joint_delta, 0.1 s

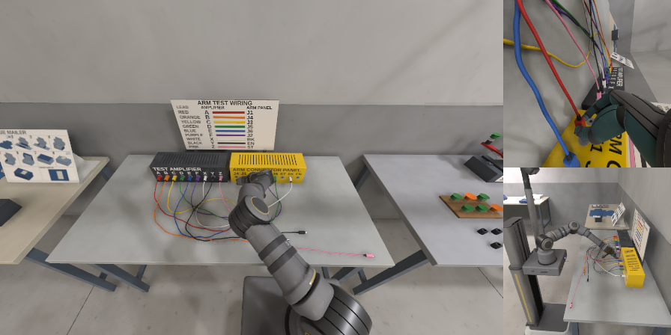R joints -47 74 -52 79 -55 -56 22, 627 220 56, 62 0 -78, 0 100 0, 4, tips 13 27 104, 14 49 105, 6 38 53. Torso joints 585. Base. Camera 22 162 761, 71 2 -70, 3 -100 0

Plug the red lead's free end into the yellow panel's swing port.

R504502500493498501504496t501509497i502491497m500500500 B500500500
